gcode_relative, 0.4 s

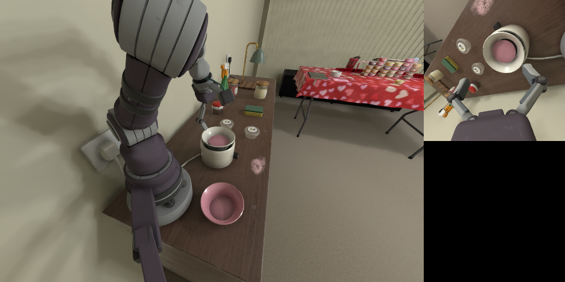R 201 65 185, 37 16 -92, -84 -37 -40, 92. Camera 36 -263 396, 32 70 -64, 91 -42 0

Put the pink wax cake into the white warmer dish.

G91 G1 X-1.6 Y-0.6 Z7.7
